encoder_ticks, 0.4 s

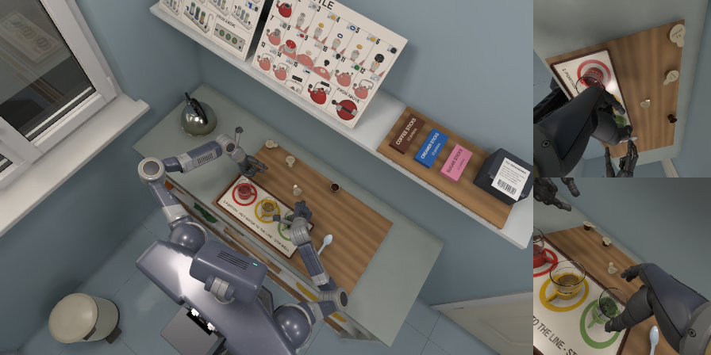R joints 22 50 -67 109 26 -86 52, 476 16 966, 4 19 -98, 97 24 9, 92, tips 15 -7 124, 24 100 125, 6 101 125, -10 40 66, -21 39 59. L joints 66 98 -97 85 125 -63 126, 543 243 1031, 40 -85 -34, 15 -31 94, 13, tips 15 -27 124, 15 -67 125, 6 -44 74, -10 -40 66, -21 -39 60. Torso joints 580. Base. Camera -9 -112 2347, 36 22 -91, 61 -79 5
2295,2615,1285,3285,2341,1074,2636,92,15,-7,124,24,100,125,6,101,125,-10,40,66,-21,39,59,2795,3165,946,3014,3473,1336,3476,13,15,-27,124,15,-67,125,6,-44,74,-10,-40,66,-21,-39,60,580,0,0,2048

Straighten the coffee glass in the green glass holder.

2315,2577,1257,3275,2314,1112,2619,92,15,-7,124,23,101,126,6,100,125,-10,40,66,-21,39,59,2795,3165,946,3014,3473,1336,3476,13,15,-26,124,15,-67,125,6,-44,74,-10,-40,65,-21,-39,59,580,0,0,2048
